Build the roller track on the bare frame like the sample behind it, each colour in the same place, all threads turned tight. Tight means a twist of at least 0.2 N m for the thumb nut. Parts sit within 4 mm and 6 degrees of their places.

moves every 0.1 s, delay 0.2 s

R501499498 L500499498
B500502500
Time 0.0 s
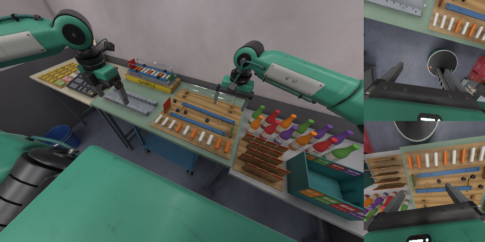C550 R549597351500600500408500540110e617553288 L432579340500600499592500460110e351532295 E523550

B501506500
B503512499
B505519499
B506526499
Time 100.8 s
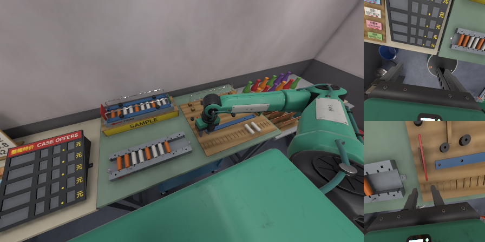C550 R532641345499600501593500536036e624570327 L373580262501600499593500537110e347534173 E478550

R529500508
R535500509
R544501510
R551502511
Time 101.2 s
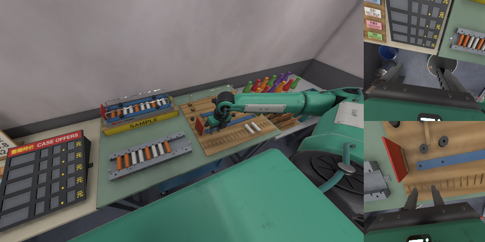C550 R545641348500600501593500536036e633567317 L373580262501600499593500537110e348534173 E478550

R553504513
R553504513
R552505513
R552506513
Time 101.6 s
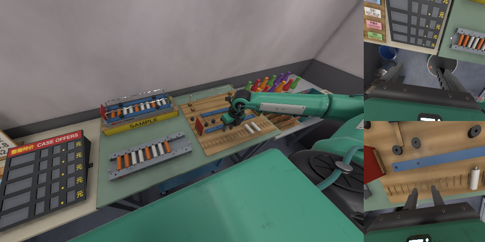C550 R566643354500600501593500536036e642561303 L373580262501600499593500537110e347534173 E478550

R552507513500500500500
R551508512
R546508511
R536506509e504499491
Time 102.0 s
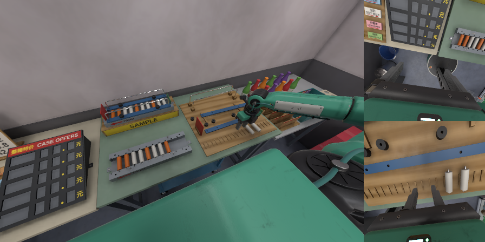C550 R588646359499600500593500536036e646557293 L373580262501600499593500537110e347534173 E478550

R525504505
R513501502
R505499500
hold
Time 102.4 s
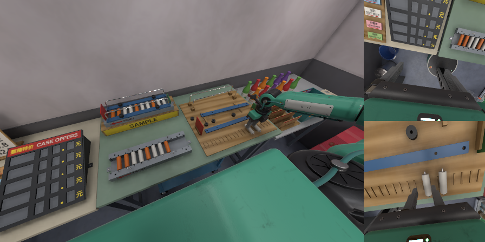C550 R602648363499600500593500536036e647556290 L373579262501600499593500537110e347533173 E478550

hold
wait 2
R499500499
hold
R499499498
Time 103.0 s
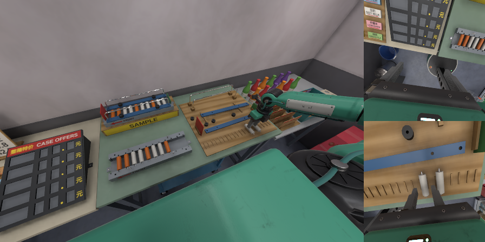C550 R602648363500600500593500536036e647556290 L373580262501600499593500537110e347533173 E478550

hold
R500499499
hold
R500502499
R500506499
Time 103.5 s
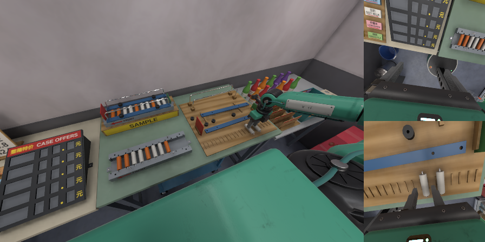C550 R602648363500600500593500536036e647556290 L373580262501600499593500537110e347533173 E478550

R500510500
R500515500
R500516500
R500513499
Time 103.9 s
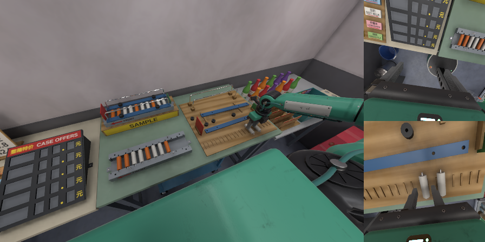C550 R602652363500600500593500536036e647556292 L373580262501600499593500537110e347533173 E478550

R501508500
R501503499
hold
hold
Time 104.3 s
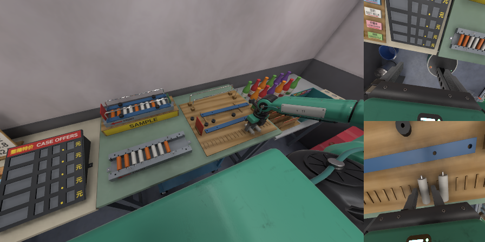C550 R602656363500600500593500536036e646557293 L373580262501600499593500537110e347533173 E478550

R500499499500499500476
hold
R500499499500500500500
R500499499
R500496499
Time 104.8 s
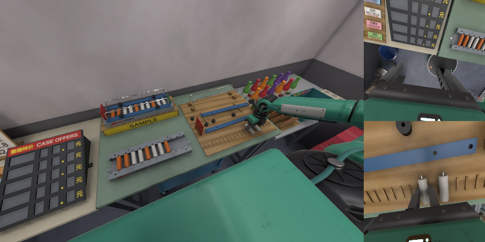C550 R602656363500600500593500537020e646557293 L373580262501600499593500537110e347533173 E478550

R500490499
R495483497
R486476495
R473475492500501500500
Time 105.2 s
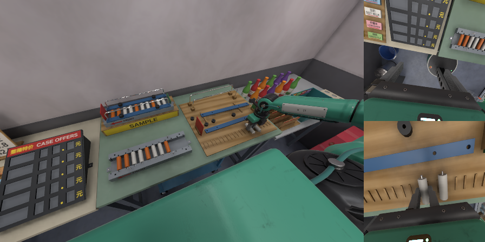C550 R601652363500600500593500537020e646557292 L373580262501600499593500537110e347533173 E478550

R459480489
R451485487
R448487487
R449487486
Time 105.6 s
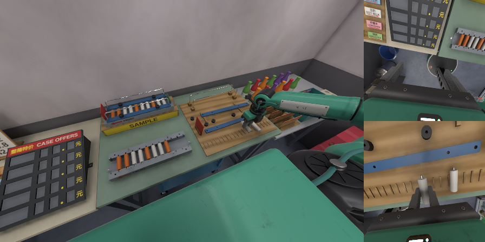C550 R586644359500600500593500536020e646557295 L373580262501600499593500537110e347533173 E478550

R449486486e488509527
R449485486e486508530
R449484487e482507533
R449484487
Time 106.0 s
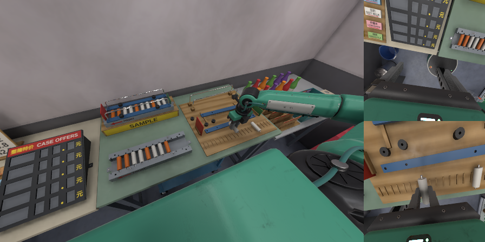C550 R564640354500600500593500536020e641562305 L373580262501600499593500537110e347534173 E478550

R449485486
R452487486
R457490488
R465493490
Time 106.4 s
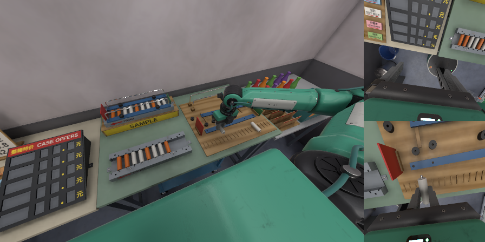C550 R543633348500600500593500536020e631565320 L373580262501600499593500537110e347534173 E478550

R472495492
R472497492
R465500490e469507527
R457505488e460508532
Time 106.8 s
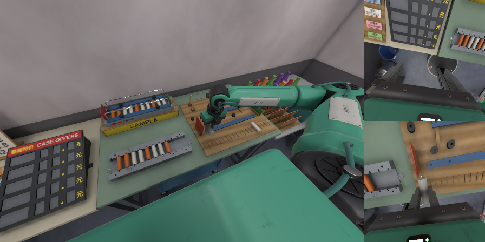C550 R529631345500600500593500536020e621569330 L373580262501600499593500537110e348534173 E478550

R452510488
R450514487
R450515486
R451515486
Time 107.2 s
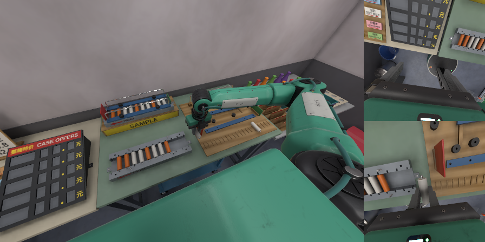C550 R510635340500600500593500536020e603573343 L373580262501600499593500537110e348534173 E478550

R451514487e446514519
R458515489
R470517491
R483518494
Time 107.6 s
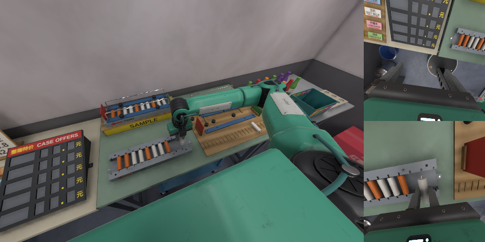C550 R490642335500600500593500536020e581580352 L373580262501600499593500537110e348534173 E478550

R493516497
R500511499
R502505500
hold
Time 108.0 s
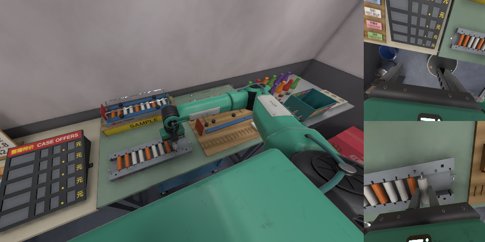C550 R485649333500600500593500536020e576585352 L373580261501600499593500537110e348534173 E478550

hold
R501499499
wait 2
R502499500
hold
R502499499
